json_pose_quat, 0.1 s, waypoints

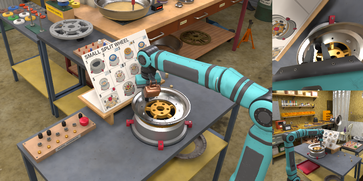R 580 158 106, 0 0 -100, -26 -96 0, 25. Base. Camera -378 736 986, 70 -38 -60, -46 -89 2
{"arm": {"position": [0.580, 0.158, 0.106], "rotation": [0.002, -0.991, 0.133, 0.000], "gripper": 0.025}, "base": [0.000, 0.000, 0.000]}

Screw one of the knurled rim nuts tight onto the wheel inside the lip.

{"arm": {"position": [0.579, 0.158, 0.106], "rotation": [0.001, -1.000, -0.030, 0.001]}}
